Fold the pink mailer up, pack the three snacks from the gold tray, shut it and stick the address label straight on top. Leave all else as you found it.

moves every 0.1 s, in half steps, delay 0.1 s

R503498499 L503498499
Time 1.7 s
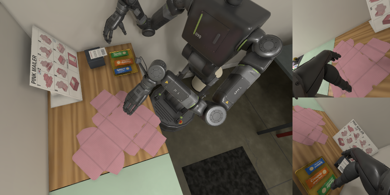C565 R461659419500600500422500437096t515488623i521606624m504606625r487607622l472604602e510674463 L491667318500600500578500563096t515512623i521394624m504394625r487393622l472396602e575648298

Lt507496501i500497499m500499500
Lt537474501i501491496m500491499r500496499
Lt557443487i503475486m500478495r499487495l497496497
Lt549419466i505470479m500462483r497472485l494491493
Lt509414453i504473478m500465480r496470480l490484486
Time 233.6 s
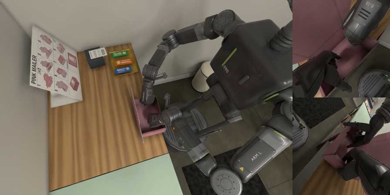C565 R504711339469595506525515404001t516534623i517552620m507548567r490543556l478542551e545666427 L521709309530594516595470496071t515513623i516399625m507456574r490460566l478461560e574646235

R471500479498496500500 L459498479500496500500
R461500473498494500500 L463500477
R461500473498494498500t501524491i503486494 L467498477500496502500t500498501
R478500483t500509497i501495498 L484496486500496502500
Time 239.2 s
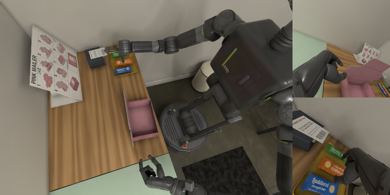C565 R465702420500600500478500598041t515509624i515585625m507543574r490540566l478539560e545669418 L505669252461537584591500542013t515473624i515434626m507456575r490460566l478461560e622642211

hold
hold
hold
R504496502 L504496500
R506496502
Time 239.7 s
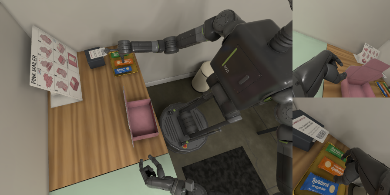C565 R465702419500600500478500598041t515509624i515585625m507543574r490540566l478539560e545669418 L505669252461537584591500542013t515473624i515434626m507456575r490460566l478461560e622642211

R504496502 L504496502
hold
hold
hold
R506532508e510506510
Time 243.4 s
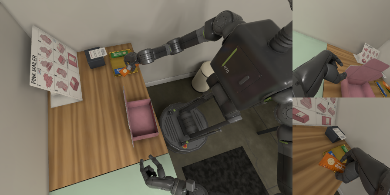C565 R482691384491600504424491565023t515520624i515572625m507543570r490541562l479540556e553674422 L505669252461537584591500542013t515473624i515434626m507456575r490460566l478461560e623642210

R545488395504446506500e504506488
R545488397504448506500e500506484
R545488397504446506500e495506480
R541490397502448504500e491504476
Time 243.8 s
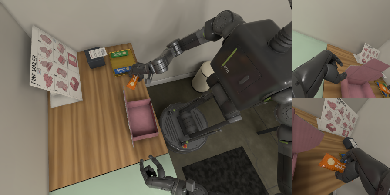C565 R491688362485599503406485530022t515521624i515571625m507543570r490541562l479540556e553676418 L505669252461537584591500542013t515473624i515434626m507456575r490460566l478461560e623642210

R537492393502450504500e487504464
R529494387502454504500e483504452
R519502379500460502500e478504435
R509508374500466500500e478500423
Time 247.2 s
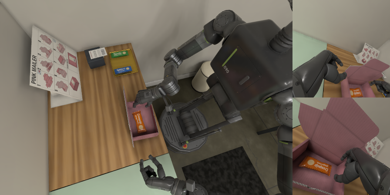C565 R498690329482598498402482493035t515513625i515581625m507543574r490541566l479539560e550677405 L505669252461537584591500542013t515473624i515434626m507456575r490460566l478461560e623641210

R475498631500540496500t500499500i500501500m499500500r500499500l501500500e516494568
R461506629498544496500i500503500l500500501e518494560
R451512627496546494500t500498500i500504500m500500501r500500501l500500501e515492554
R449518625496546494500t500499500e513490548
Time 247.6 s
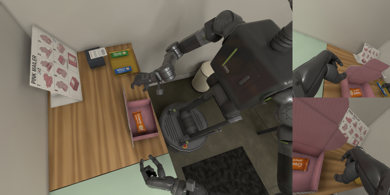C565 R492690356484599501404484522035t515513625i515581625m506543574r490540566l479539560e554676418 L505669252461537584591500542013t515473624i515434626m507456575r490460566l478461560e623642210

R447516625498544494500t500499500i500501500
R447516625498544496500
R449516623496546496500t500499500i500501500
R449516623496546496500t500499500i500501500e497484526
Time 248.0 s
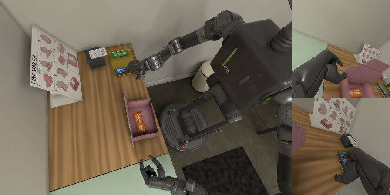C565 R481694382489599503416490552036t515512625i515582625m506543574r490540566l479539560e556674426 L505669252461537584591500542013t515473624i515434626m507456575r490460566l478461560e623642210

R447514623498544494500t500499500i500501500
R447514623498544494500t500499500i500501500
R447514623496546496500t500499500i500501500
R449516623496546496500
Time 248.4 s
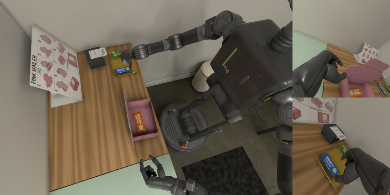C565 R470698408495600502437495577038t515511625i515583625m506543574r490540566l479539560e553670429 L505669252461537584591500542013t515473624i515434626m507456575r490460566l478461560e623642210

R449514623496544496500t500499500i500501500e464472501
R449514623498544496500e456464497
R451512615498542496500e450462491
R470508571500526498500
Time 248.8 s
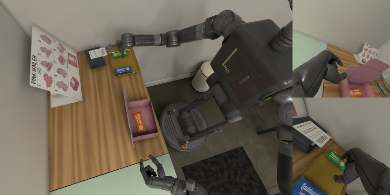C565 R460701434499600500465500594039t515510625i515584625m506543574r490540566l479539560e544663428 L505669252461537584591500542013t515473624i515434626m507456575r490460566l478461560e623641210

hold
R500496502
hold
hold
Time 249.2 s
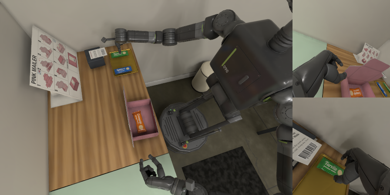C565 R457702440500600500472500596039t515510625i515584625m506543574r490540566l479539560e542662428 L505669252461537584591500542013t515473624i515434626m507456575r490460566l478461560e623642210

hold
R502516494t500498500i500502500
R504536490t500497500i500503500
R506546488500502500500t500496500i500503500
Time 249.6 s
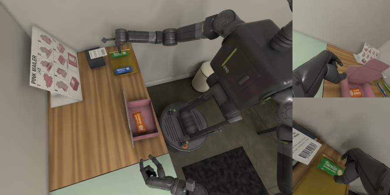C565 R457705439500600500472500596041t515509625i515585625m506543574r490540566l479539560e543664427 L505669252461537584591500542013t515473624i515434626m507456575r490460566l478461560e623642210

R504542488t500499500i500501500
R504534490
R504524494t500501500i500497500
R504518496t500501500l500500499
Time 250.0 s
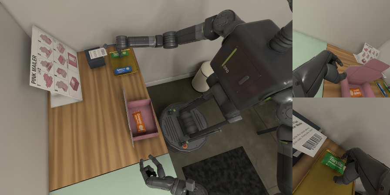C565 R458713437500600500473500596043t515507625i515587625m506543574r490540566l479539560e544666424 L505669252461537584591500542013t515473624i515434626m507456575r490460566l478461560e623642210

R502514498t500502500i500496500m500500498r500500498l500500498
R502508498t500499500i500499500m499500500r500500499l500500499
Rt500502500i500496500m500500499r500500499
Rt500501500i500501500m500500501r500500501l500500501
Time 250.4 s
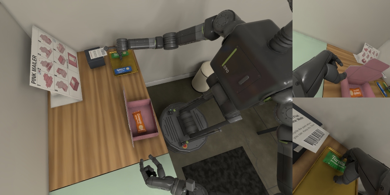C565 R458716436500600500473500596041t515508625i515583625m506543574r490540565l478539559e544666424 L505669252461537584591500542013t515473624i515434626m507456575r490460566l478461560e623642210

Rt500502500i500497500
Rt500502500i500497500m500500498r500500499l501500499
Rm500500497r500500497l501501498
Rt500503500i500497500m500500497l501500497
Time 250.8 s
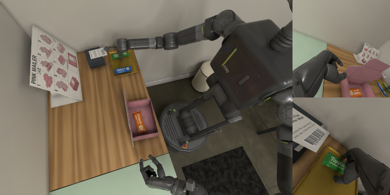C565 R458716436500600500473500596038t515509625i515580625m506543573r490540565l479539559e544666424 L505669252461537584591500542013t515473624i515434626m507456575r490460566l478461560e623642210

Rt500503500i500497500m500500498r500501498l500500498
R500486502t500503500l500500499
R500470502t500503500i500497500
R500444500t500503500i500497500
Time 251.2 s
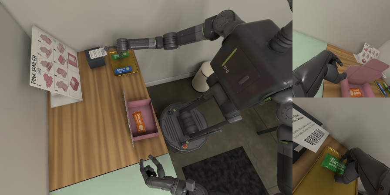C565 R458714436500600500473500596034t515512625i515577625m506544570r490541562l479539556e544666424 L505669252461537584591500542013t515473624i515434626m507456575r490460566l478461560e623642210

R502424500t500503500i500497500
R502430500t500504500i500496500m500500504r500499504l500500503
R502462500t500505500i500495500
R502490500t500505500
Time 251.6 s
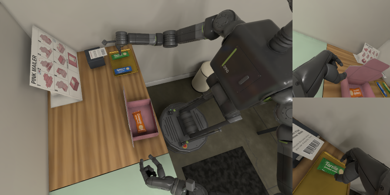C565 R458701436499600500473499596027t515516625i515573625m506543572r490540565l479539558e543664426 L505669252461537584591500542013t515473624i515434626m507456575r490460566l478461560e623642210

Rt500505500
Rt500505500
R502496500t500503499i500496499r500500499
R502480500t500502500i500499500r500501500
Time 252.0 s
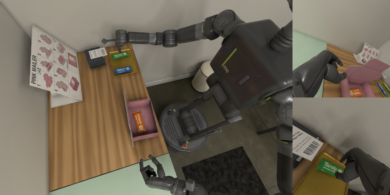C565 R458701436500600500473500596020t515522625i515570625m506543574r490540566l479540559e543663426 L505669252461537584591500542013t515473624i515434626m507456575r490460566l478461560e623642210

R502458502r500501500
R502460502r500500501
R502478500
hold
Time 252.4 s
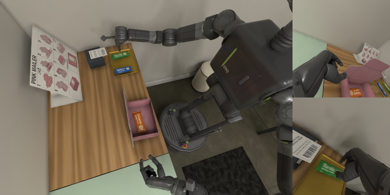C565 R458695436499600500473500596018t515523625i515570625m506543574r490540566l479540559e542662427 L505669252461537584591500542013t515473624i515434626m507456575r490460566l478461560e623642210

hold
R502504502500498500500i500501500r500500499
R502508502500496500500t500498500i500503500
R502512502500496500500t500495500i500505500
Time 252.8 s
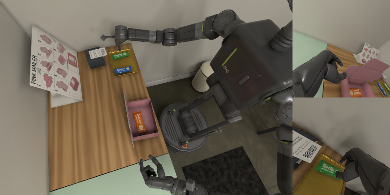C565 R458695436500600500472500596019t515523625i515570625m506543574r490540566l479540559e542662427 L505669252461537584591500542013t515473624i515434626m507456575r490460566l478461560e623642210

R502510500500496500500t500498500i500502500
R504510500500496500500t500495500i500504500
R502510500500496500500t500498500i500502500
R502510502500496500500t500494500i500505500
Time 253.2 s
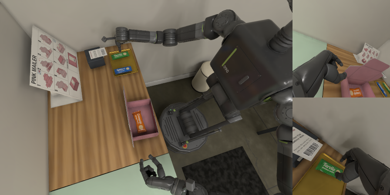C565 R458698437500600500469500595026t515518625i515576626m506543574r490540566l479540559e543663428 L505669252461537584591500542013t515473624i515434626m507456575r490460566l478461560e623642210

R502510502500496500500t500498500i500501500
R504510502500496500500t500494500i500505500
R504510502500496500500t500498500i499502500
R502510500500496500500t500494500i499506500
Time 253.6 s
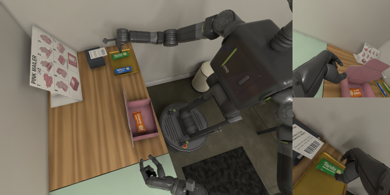C565 R459701437500600500466500594034t515513625i515580626m506543574r490540566l479540559e544664428 L505669252461537584591500542013t515473624i515434626m507456575r490460566l478461560e623642210

R502508500498496500500i500504500
R502506500
hold
Ri500501500
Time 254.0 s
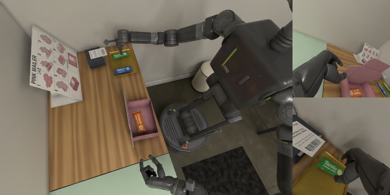C565 R459702437500600499465501593040t515509625i515584626m506543574r490540566l479540559e545664428 L505669252461537584591500542013t515473624i515434626m507456575r490460566l478461560e623642210

hold
R502502500
R502530500502500500500
R504558498
R504564498
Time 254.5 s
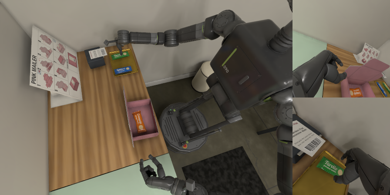C565 R459707437500600500465500594040t515509625i515584626m506543574r490540566l479540559e546666427 L505669252461537584591500542013t515473624i515434626m507456575r490460566l478461560e623642210

R502550500
R500528500
hold
hold
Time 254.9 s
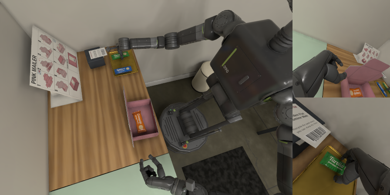C565 R459716437500600500465500594040t514509625i515584626m506543574r490540566l479540559e546668425 L505669252461537584591500542013t515473624i515434626m507456575r490460566l478461560e623642210

Rt501502500i500498500
Rt501507500i500492500
Rt500511500i500489500
Rt500511500i500488500
Rt500509500i500494500
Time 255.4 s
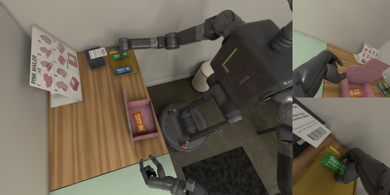C565 R459716436500600500465500593029t515516625i515576626m506543574r490540566l479540559e546668425 L505669252461537584591500542013t515473624i515434626m507456575r490460566l478461560e623642210

Rt500503500i500495500
Rt500504499
Rt500503499i500495499
R502498502t501505499i501493499m500500498r500500498l500500499
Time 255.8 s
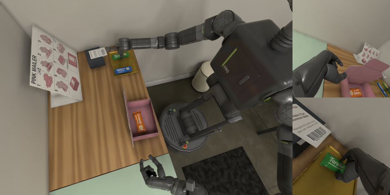C565 R459716436500600500465500594024t515520624i515574626m506543574r490540566l479540559e546668425 L505669252461537584591500542013t515473624i515434626m507456575r490460566l478461560e623642210

R502488502i501494499m500500497l500500498
R500470500r500500497
R500444500m500500498r500501498l501500498
R502424500e490480518
